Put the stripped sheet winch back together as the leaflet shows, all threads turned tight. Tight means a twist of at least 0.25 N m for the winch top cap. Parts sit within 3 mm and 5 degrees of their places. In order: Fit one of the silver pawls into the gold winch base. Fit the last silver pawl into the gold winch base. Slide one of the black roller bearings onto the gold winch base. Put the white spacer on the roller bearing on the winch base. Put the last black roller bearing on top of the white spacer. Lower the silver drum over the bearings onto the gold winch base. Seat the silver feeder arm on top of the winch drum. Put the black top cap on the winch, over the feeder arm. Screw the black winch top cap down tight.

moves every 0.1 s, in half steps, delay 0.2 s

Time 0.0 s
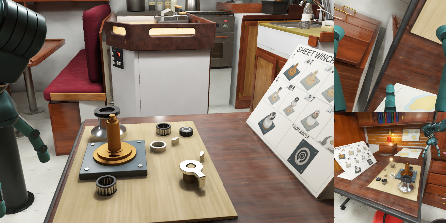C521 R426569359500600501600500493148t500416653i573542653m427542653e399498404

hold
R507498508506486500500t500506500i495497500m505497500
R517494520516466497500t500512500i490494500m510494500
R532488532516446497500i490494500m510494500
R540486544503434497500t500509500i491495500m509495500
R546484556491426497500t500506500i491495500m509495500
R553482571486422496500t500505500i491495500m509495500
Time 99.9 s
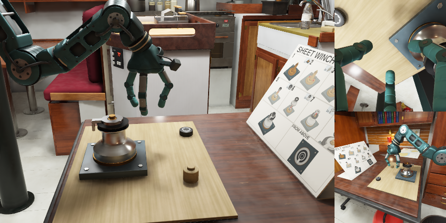C521 R484571449499600500409499459066t500459653i536521652m465520653e409542448

R579556560
R575558555499498498500
R558556540499498498500
R537546523
R516530509
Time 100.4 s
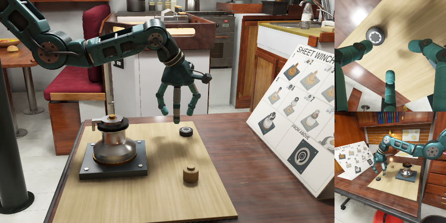C521 R504584465499600500410499457066t500459653i536521652m465520653e423532455

hold
R499502498
hold
R502502499t500503500i498499500m503498500
R502514499t500505500i496498500m505497500
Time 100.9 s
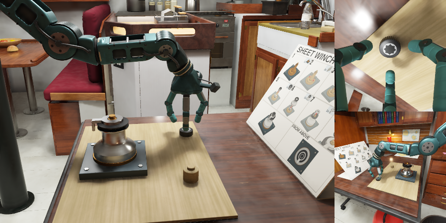C521 R509591468500600500410499456066t500459653i536521652m465520653e428528456

R503524497502498499500t500505500
R501530497t500505500i496498500m505497500
R501528497t500505500i496498500m505497500
R501522502t500505500i496498500m505497500
R500514500t500505500i496498500m505497500
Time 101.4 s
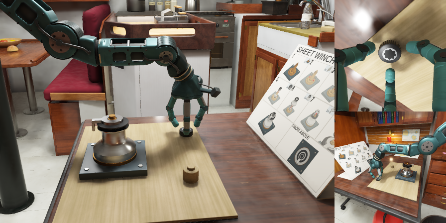C521 R510595467500600500410500455055t500465653i532519652m469518653e429528456

Rt500505500i496498500m505497500
Rt500505500i496498500m505497500
R500500500t500505500i496498500m505497500
Rt500501500i496498500m501500500
Ri496498500
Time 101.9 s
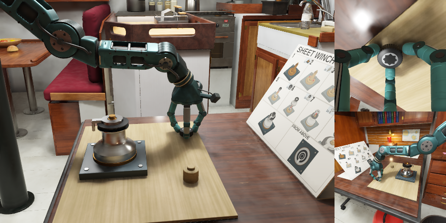C521 R510598468500600500410500455041t500472653i527515652m476514653e429527456

Rt500504499i497498499m505497498
Rt500510497i492495497m512493495
Rt500512496i490494495m515491494
Ri489494495m514492494
Rm513492494
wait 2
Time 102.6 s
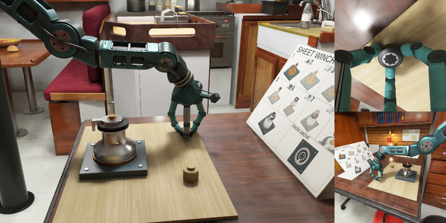C521 R510598468500600500410500455036t500474653i524514652m478513653e429527456

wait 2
R500496500
R500488500e501488502
R500474500e501474502
R500458500e501462502
R500448500e498460501
R500446500e498460501
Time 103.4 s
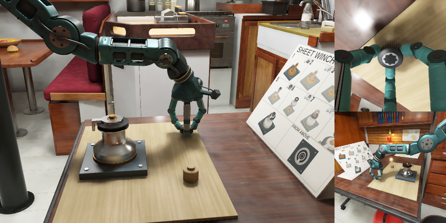C521 R510594468500600500410500455036t500474653i524514652m478513653e429525456

R500454500e498458501
R500456500e500458500
R500460500e501458502
R500460500e500458500
R500460500e500456500
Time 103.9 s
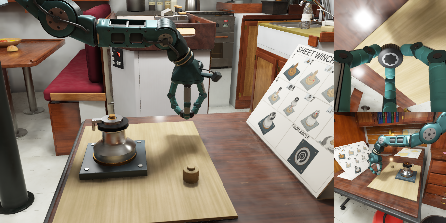C521 R510582468500600500410500455036t500474653i524514652m478513653e429514456

R500456500m512492495e500456500
R500456500e500456500
R500456500e500456500
R500458500e500456500
R500460500e500456500
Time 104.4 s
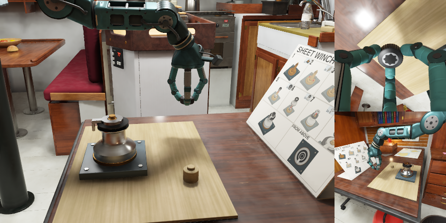C521 R510571468500600500410500455036t500474653i524514652m478513653e429503456

R500468500e503454501
R500480500e503468501
Rm512492495
Rm512492495
Rm512492495
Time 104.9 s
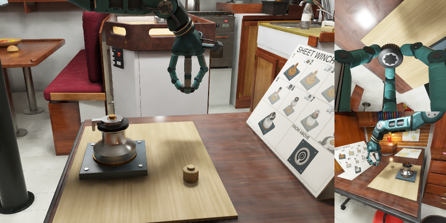C521 R510563468500600500410500455036t500474653i524514652m478513653e429492456

Rm512492495
Rm512491495
R489498491500496500500m512491495
R468494475498488501500m512491495
R447490456498480501500m512491495
R430488443500474500500t500511496i489493496m513491494
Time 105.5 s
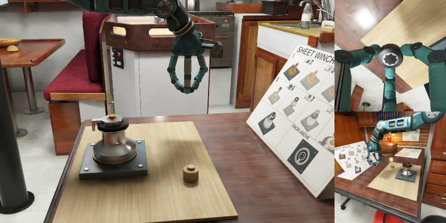C521 R509563467500600500411500455036t500474653i524514652m478513653e428493456

R422488437500470500500t500512495i487492495m514490493
R420488436501468502500t500514494i486491494m516489492
R421490436501468502500i485491493m517488491
R421492436501468502500i485491493m517488491
R421494436501468502500i485491493m516488491
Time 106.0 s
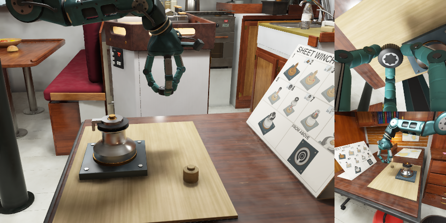C521 R492560453501600500424500435036t500475652i524514652m478513653e413505448

R421496436499468503500i485491493m516489492
R421502436499470503500i485491493m516489492
R421510436499470503500i485491493m516489492
R435518444501472502500i485491493m516489492
R455526460501478502500i485491493m516489492
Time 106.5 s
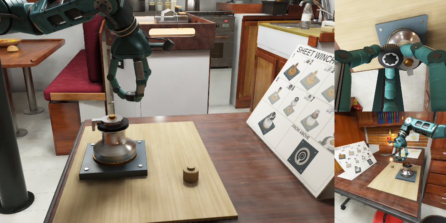C521 R472559437501600500445500417035t500475652i524514652m478512653e399511443

R474524479501486502500i485491493m516489492
R489514493t500510496i490494496m511491495
Rm511491495
R503500501498500501500i490493496m511491495
Rm511491495
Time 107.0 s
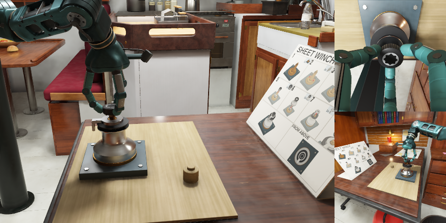C521 R461564428500600501460501409035t500475652i524514652m478513653e394512440

Rm511491494
R500502500m511491494
R501506502m511491494
R501508502m511491495
R501508502m511491495
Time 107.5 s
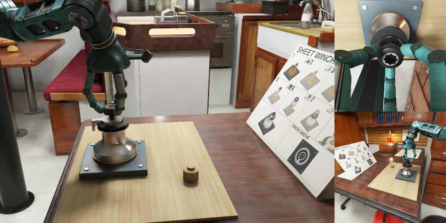C521 R461564428500600500460500409036t500474652i524514652m478513653e394512440

R500508500m511491495
R500506500m511491495
R500504500500510500500m512490494
R500500500500528500500m512490494
R500500500500550500500m512490494
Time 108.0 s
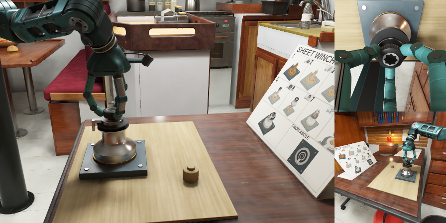C521 R461566428500600500460500409036t500475652i524514652m478513653e394512440

R500500500499570498500m512490494
R500500500499580498500m512491495
R500500500499582498500m512490495
R500500500500576500500m512491495
R500500500500566500500m512490494
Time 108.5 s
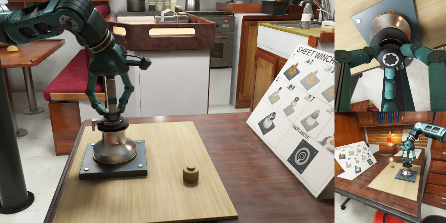C521 R461566428500600500422500437036t500475652i524514652m478513653e387515444

R502500499499546498500m512490494
R500500500499522498500m512490494
Rm512490494
Rm512490494
Ri488493495m512490494
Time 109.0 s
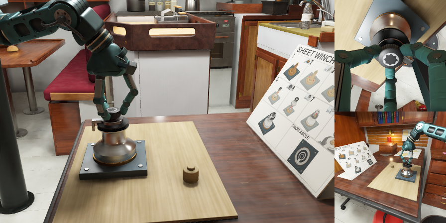C521 R461566428500600500402500481036t500475652i524514652m478513653e382516448

Rt500505498i494496498m506495497
Rt500499500i500500501m501500500
Ri501501500m499500500
Rt500499500i501501500m499501500
Rt500498500i502501500m498501500
Rt500497500i502501500m498501500
Rt500491500i507504500m492505500
Rt500491500i507504500
Ri505503500
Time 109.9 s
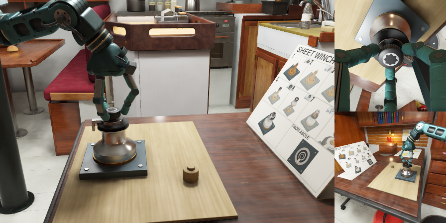C521 R461566428500600500402500480043t500471653i527515653m475515653e382516448

Rm497502499
hold
hold
R493498498500496500500
R479498494500488500500
R476498485500484500500
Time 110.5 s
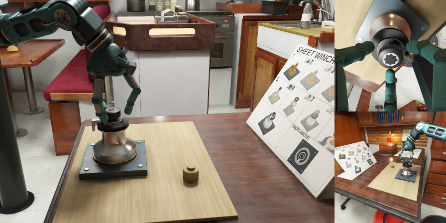C521 R461566428500600500402500480059t500462653i532519653m468519652e382516448

R486498471500482500500
R491500461501480502500
R488502458501480502500t500505499
R478502465501480502500t500506499
R468500475500480500500t500507499
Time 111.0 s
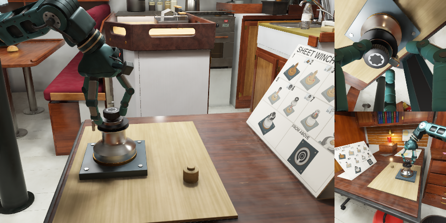C521 R457566423500600500406500465062t500458653i532519653m467519652e381516446

R465500489500480500500t500508499
R463500502501480502500t500508498
R465502516501480502500t500506498
R473500526501478502500t500502499
R485500530501478502500t500499500
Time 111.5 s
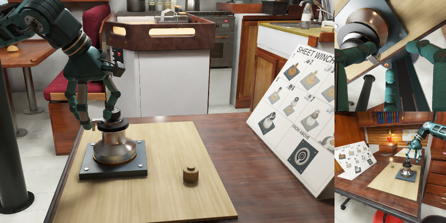C521 R450566417500600500413500450056t500466652i532519653m467519652e380516445

R498500532501480502500t500497501
R510502530500480500500t500495502
R522502527500480500500t500493502
R532502521500480500500t500491503
R542502513500480500500t500489503
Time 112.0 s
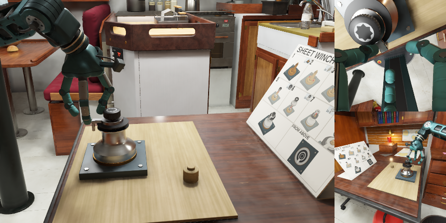C521 R448566425500600500424500435053t500470650i532519653m467519652e378517447

R549502501500482500500t500489502
R550500485498482501500t500490502
R544500475500482500500t500496500
R535500467500482500500
R522500465500482500500t500504499
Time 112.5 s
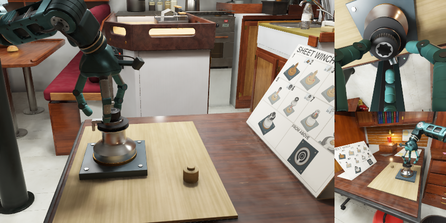C521 R458566426499600500437499423062t500457654i532519653m467519652e387515443

R511498463499482498500t500506499
R499498465500482500500
R490500465500480500500t500507499
R479500469500480500500t500508499
R470502479501480502500t500508499
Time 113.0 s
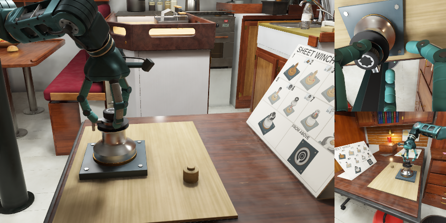C521 R462566417500600500450500413062t500457653i532519653m467519652e396511437

R463500491499480503500t500507499
R464500506499478503500
R468502517501480502500t500499500
R479502524500480500500
R491502530500482500500t500495501
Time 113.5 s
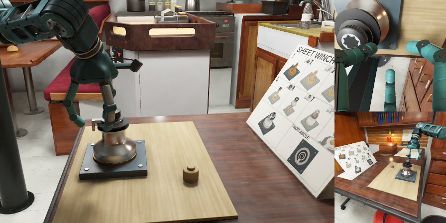C521 R455566414500600500466500406055t500468652i532519653m467519652e395511435

R501502535498486501500t500494501
R511502539500490500500t500491502
R523500539500496500500t500488503
R538500532t500487503
R550500517t500489502
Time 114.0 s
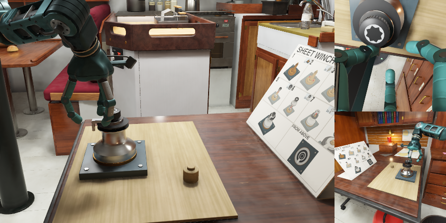C521 R453567421500600500478500402054t500469651i532519653m467519652e393512438

R551500500
R542500486
R530500475t500503499
R518498466t500505499
R505498465t500506499
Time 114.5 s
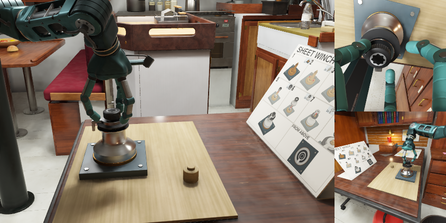C521 R463567423500600500478500402063t500456653i532519653m467519652e400510437

R494500462t500508499
R480502465t500509499
R467502471t500509499
R457500485t500507499
R452500501
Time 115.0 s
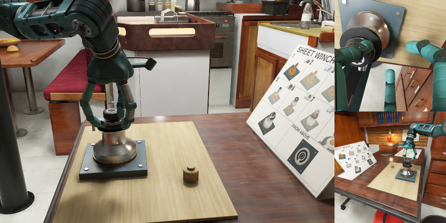C521 R464567414501600500477500403059t500462653i532519653m467519652e403507432

R457500516
R467502528t500498500
R480502534t500496501
R494502538t500494501
R507502540t500491502
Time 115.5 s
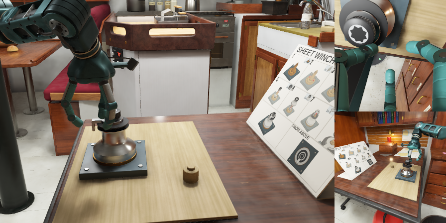C521 R454566416500600500477500403054t500470651i532519653m467519652e395511435

R522502539t500489503
R535500530t500488503
R548500518t500489502
R552500499t500494501
R546502485t500498500
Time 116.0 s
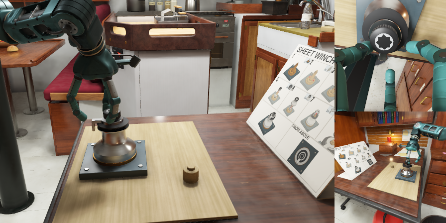C521 R456567425500600500478500402060t500460653i532519653m467519652e394512439

R532500475t500502500
R516498467t500504499
R505498465t500506499
R494500462t500508499
R482500464t500510498
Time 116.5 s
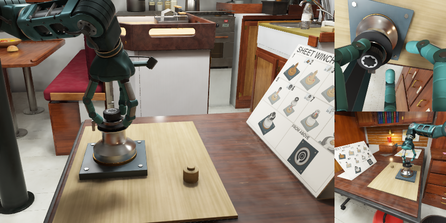C521 R465567420500600500478500402064t500455654i532519653m467519652e402508435

R467500471t500510498
R455500485t500508498
R451500499
R457500516t500499500
R469500527t500497501
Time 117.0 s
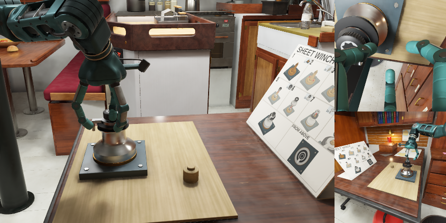C521 R459567413500600500477500403055t500468651i532519653m467519652e400508432

R480502534t500495502
R494502538t500493502
R501504534t500491502
R505502521t500488503
Rt500489502
